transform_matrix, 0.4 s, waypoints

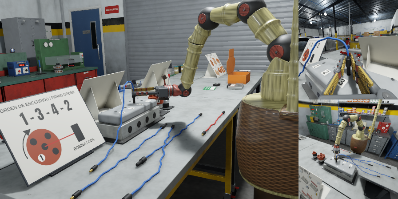R 774 -22 188, 78 63 1, 63 -78 0, 18. Base. Camera -94 1177 480, 53 -82 -22, -84 -54 -4
matrix: -0.007 0.628 0.779 0.774 0.001 -0.779 0.628 -0.022 1.000 0.005 0.005 0.188; gripper: 0.018
base: 0.000 0.000 0.000

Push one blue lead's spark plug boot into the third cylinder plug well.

matrix: -0.007 0.627 0.779 0.774 0.000 -0.779 0.627 -0.022 1.000 0.004 0.005 0.177; gripper: 0.000
